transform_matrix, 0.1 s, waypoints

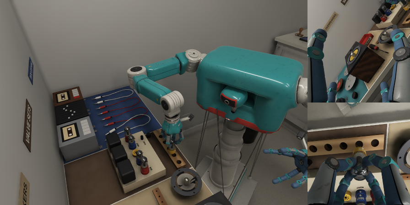R 432 -136 116, 0 1 -100, 97 24 0, 24, tips 0 -15 123, 17 0 122, 0 22 123, -19 0 123. L 376 256 197, 72 -69 -7, -69 -71 -11, 126, tips 0 73 123, 73 0 123, 0 -73 123, -73 0 123. Base. Camera 942 219 783, -61 -53 -59, -63 77 -5
right matrix: -0.245 0.970 -0.005 0.432 0.970 0.245 0.006 -0.136 0.007 -0.003 -1.000 0.116; gripper: 0.024; thumb: 0.000 -0.015 0.123; index: 0.017 0.000 0.122; middle: 0.000 0.022 0.123; ring: -0.019 0.000 0.123
left matrix: -0.028 -0.692 0.721 0.376 -0.130 -0.713 -0.689 0.256 0.991 -0.113 -0.070 0.197; gripper: 0.126; thumb: 0.000 0.073 0.123; index: 0.073 0.000 0.123; middle: 0.000 -0.073 0.123; ring: -0.073 0.000 0.123
base: 0.000 0.000 0.000

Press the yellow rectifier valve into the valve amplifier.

right matrix: -0.457 0.889 -0.002 0.473 0.889 0.457 0.006 -0.171 0.006 0.001 -1.000 0.143; gripper: 0.009; thumb: 0.000 0.014 0.102; index: -0.020 0.000 0.092; middle: 0.000 -0.019 0.090; ring: 0.020 0.000 0.090
left matrix: -0.028 -0.692 0.721 0.377 -0.130 -0.713 -0.689 0.256 0.991 -0.113 -0.070 0.196
